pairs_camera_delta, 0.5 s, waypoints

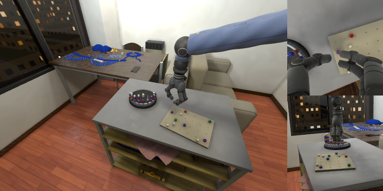R 201 34 797, 1 78 62, 60 50 -63, 18, tips 0 -21 159, 15 20 160, -15 19 160. Base. Camera 624, 0 -79 -61

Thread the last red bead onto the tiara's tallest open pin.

position x=+83 y=+57 z=+19 rotation rx=-0.2 ry=+0.2 rz=-0.1 grip=+1 thumb thumb_x=+0 thumb_y=+0 thumb_z=+0 index index_x=+0 index_y=+0 index_z=+0 middle middle_x=+0 middle_y=+0 middle_z=+0 | base forward=+0 left=+0 turn_left=+0.0
